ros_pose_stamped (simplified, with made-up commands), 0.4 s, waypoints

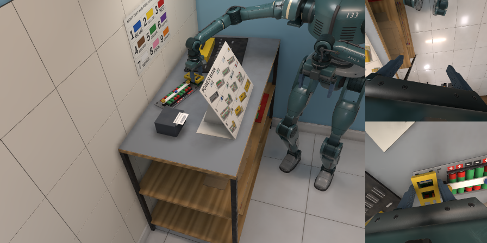R 420 -581 51, 0 0 -100, 100 -1 0, 55. L 411 67 223, 0 0 -100, 0 100 0, 110. Base. Camera 1459 401 1044, -49 -55 -68, -66 74 -13
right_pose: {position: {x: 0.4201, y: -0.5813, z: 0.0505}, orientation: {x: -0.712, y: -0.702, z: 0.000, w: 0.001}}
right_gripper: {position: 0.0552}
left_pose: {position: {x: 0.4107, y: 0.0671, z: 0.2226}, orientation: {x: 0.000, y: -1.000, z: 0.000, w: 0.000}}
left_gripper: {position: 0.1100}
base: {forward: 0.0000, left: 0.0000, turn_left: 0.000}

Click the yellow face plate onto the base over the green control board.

right_pose: {position: {x: 0.4191, y: -0.5818, z: 0.0416}, orientation: {x: -0.715, y: -0.699, z: 0.007, w: 0.002}}
right_gripper: {position: 0.0491}
left_pose: {position: {x: 0.4107, y: 0.0671, z: 0.2227}, orientation: {x: 0.000, y: -1.000, z: 0.000, w: 0.000}}
